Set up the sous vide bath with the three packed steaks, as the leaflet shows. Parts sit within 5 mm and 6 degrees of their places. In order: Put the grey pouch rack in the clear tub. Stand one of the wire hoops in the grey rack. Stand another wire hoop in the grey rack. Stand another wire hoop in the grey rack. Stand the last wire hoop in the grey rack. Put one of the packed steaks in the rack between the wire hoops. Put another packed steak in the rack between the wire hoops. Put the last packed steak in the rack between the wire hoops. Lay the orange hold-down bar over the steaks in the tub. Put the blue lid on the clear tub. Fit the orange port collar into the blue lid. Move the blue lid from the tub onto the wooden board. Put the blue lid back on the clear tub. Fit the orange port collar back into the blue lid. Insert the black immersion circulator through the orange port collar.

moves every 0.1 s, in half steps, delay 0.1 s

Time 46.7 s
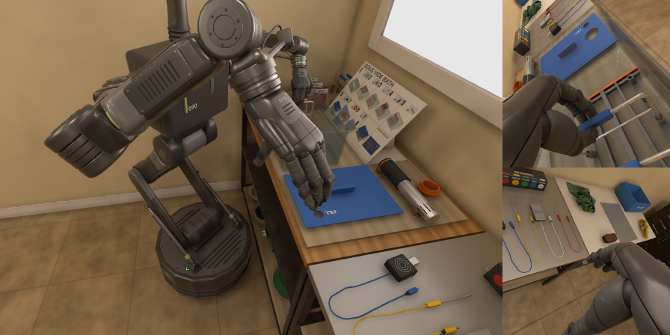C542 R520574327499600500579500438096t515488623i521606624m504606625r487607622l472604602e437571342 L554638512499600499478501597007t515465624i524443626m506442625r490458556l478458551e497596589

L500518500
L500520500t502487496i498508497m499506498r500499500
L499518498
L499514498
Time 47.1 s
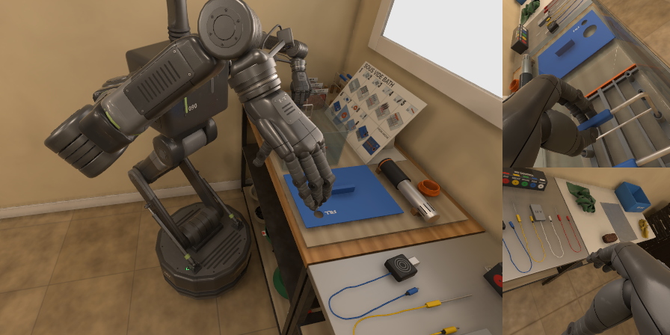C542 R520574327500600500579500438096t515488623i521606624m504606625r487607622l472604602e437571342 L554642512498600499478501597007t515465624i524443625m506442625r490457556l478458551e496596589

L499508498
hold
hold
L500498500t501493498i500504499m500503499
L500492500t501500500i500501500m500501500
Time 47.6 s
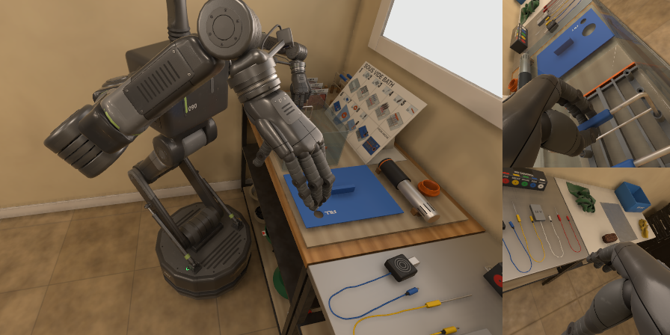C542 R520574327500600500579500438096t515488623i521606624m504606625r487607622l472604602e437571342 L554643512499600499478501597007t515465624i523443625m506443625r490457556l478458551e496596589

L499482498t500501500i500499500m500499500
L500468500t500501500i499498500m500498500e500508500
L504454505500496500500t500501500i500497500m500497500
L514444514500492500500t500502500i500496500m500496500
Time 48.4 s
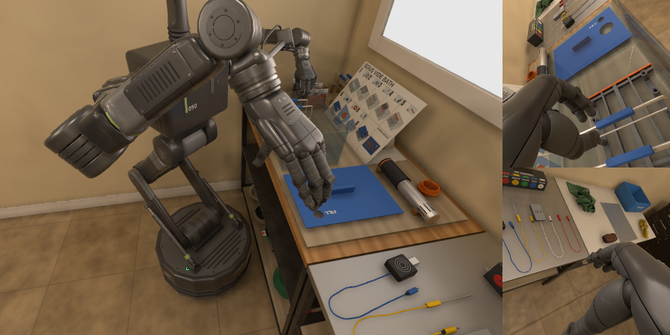C542 R520574327500600500579500438096t515488623i521606624m504606625r487607622l472604602e437571342 L560630519500600498467501594020t515471624i523436626m506435626r490458559l478460552e495596589

L572476585498460496500r500502503e496504500
L571478583498460496500r500502503l501501504
L568486580498460496500r500500502l500500502
L568482576500460494500
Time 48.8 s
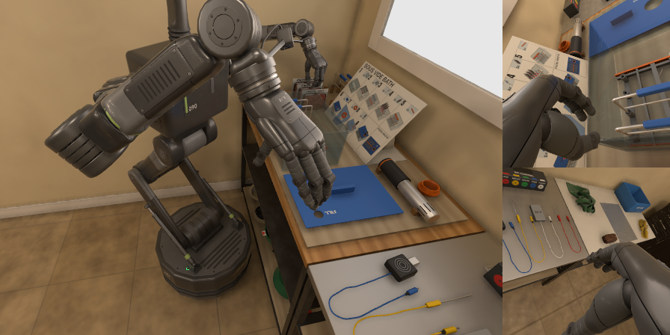C542 R520575327499600500578500438096t515488623i521606624m504606625r487607622l472604602e437572342 L575626536502600496443504582022t515472624i523435626m506435626r490461564l479461558e494597589

L566488574500460494500r500499501
L565490573500460494500r500499501
L563492573500460496500
L563494573500460496500r500500501e519496499
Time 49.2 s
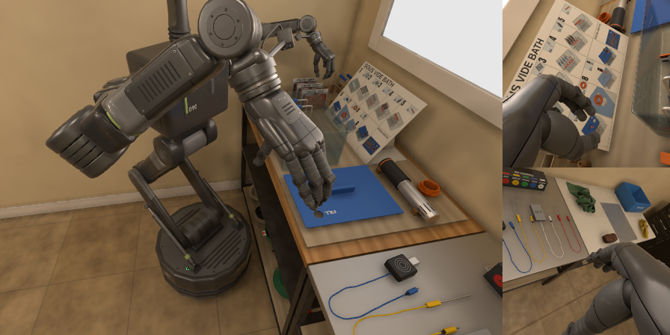C542 R520574328500600500579500438096t515488623i521606624m504606625r487607622l472604602e437571342 L588623552507600496423508563022t515472624i523435626m506435626r490460565l478461559e496594589

L565496573500458494500
L564498571500460494500
L564500575500460496500
L566502574498460496500
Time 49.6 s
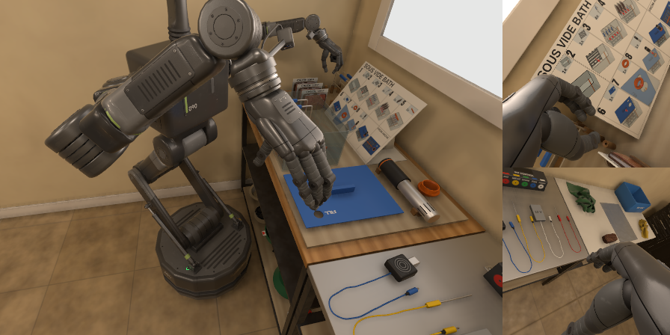C542 R520574328500600500579500438096t515488623i521606624m504606625r487607622l472604602e437571342 L602622567511599498408511539022t515472624i523435626m506435626r490460566l478461559e500593588

L568504576498460494500
L569510577500460494500
L571518581500460496500
L570526579500460496500
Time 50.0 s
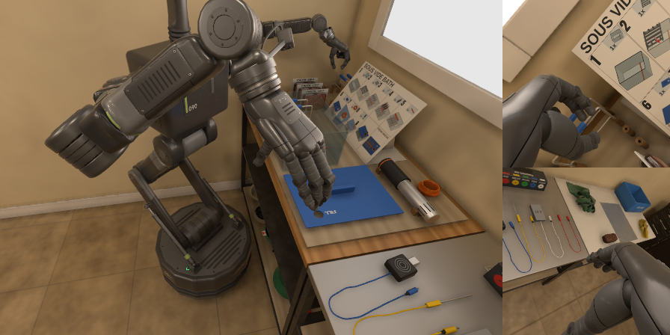C542 R520574327500600500579500438096t515488623i521606624m504606625r487607622l472604602e437571342 L615624583514599499402514512022t515472624i523435626m506435626r490460566l478461559e509591587

L566538574500462496500
L556548561500468496500
L537548541500478496500
L519540520501486497500
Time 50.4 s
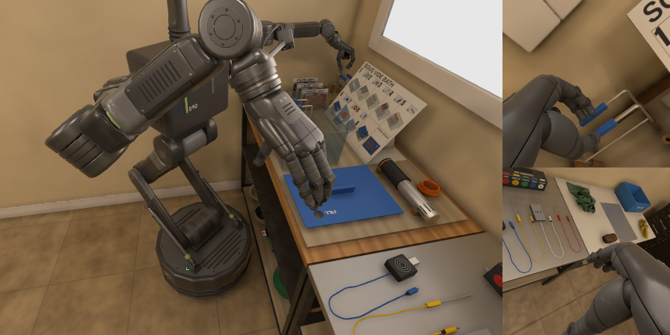C542 R520574327499600500579500438096t515488623i521606624m504606625r487607622l472604602e437571342 L628631598516599502402516487022t515472624i523435626m506434626r490460566l478461559e520590583

L506522504501492497500
L499508498
hold
hold
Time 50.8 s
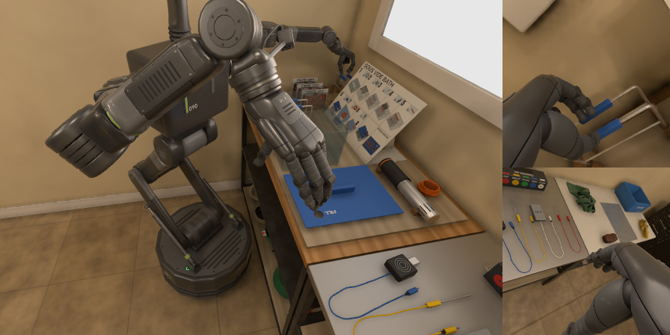C542 R520574327499600500579500438096t515488623i521606624m504606625r487607622l472604602e437571342 L631637601517598503404517480022t515472624i523435626m506434626r490460566l478461559e523590582

hold
L498514501e504510500
L498528501502498499500
L498536501
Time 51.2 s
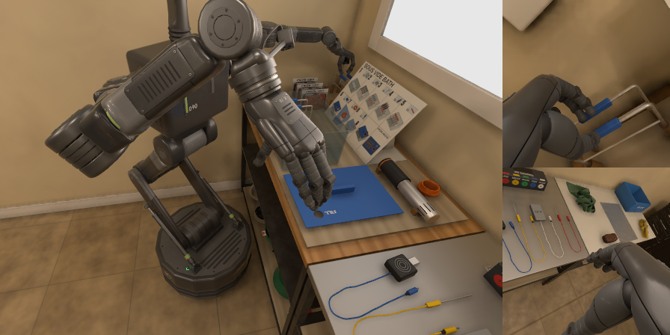C542 R520574327499600500579500438096t515488623i521606624m504606625r487607622l472604602e437571342 L631638601517598503404517480022t515472624i523435626m506434626r490460566l478461559e523591582

L497532499
L497518499
L499506498
hold
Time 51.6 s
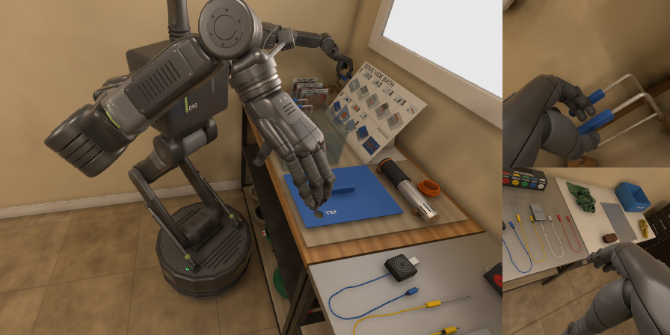C542 R520574327499600500579500438096t515488623i521606624m504606625r487607622l472604602e436571342 L631645602517598504404518479022t515472624i523435626m506434626r490460566l478461559e523592582

hold
hold
Lt500495500i500506500m500506500
hold
Li500506499m500506499
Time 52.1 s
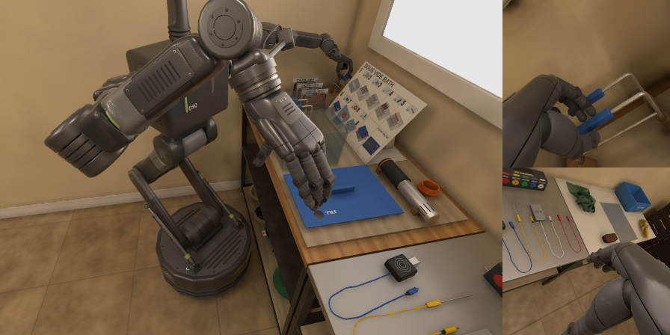C542 R520574327499600500578500438096t515488623i521606624m504606625r487607622l472604602e436571342 L631645602517598504404518479017t515470624i523438626m506437626r490460566l478461559e523592582

Lt500496500i500506499m500506499
Lt500496500i500505500m500506500
Lt500501500i500500501m501502500
Lt501494498i500501499m500501499r500500499
